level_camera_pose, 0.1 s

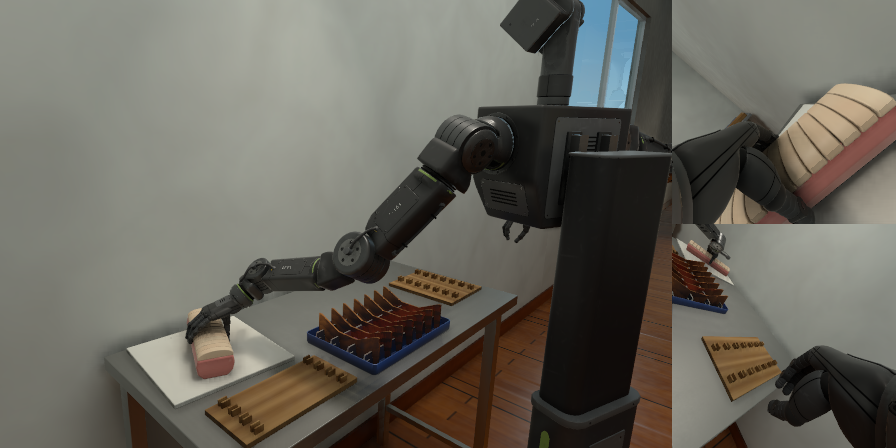R 607 381 1472, -25 97 8, -92 -26 30, 15, tips 13 26 105, 18 54 105, 4 53 105, -11 54 102, -24 55 91. L -303 525 1009, -22 97 -9, 90 24 37, 80, tips 13 6 105, 17 -89 104, 3 -85 106, -11 -85 103, -24 -88 85. Base. Camera 572, 0 23 97, 100 -2 0
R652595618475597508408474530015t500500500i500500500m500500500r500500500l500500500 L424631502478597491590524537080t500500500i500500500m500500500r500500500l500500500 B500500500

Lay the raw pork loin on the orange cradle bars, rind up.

R651595618475597508408474530015 L424627502479597491590523537064t502455498i499526504m500514500r500505501
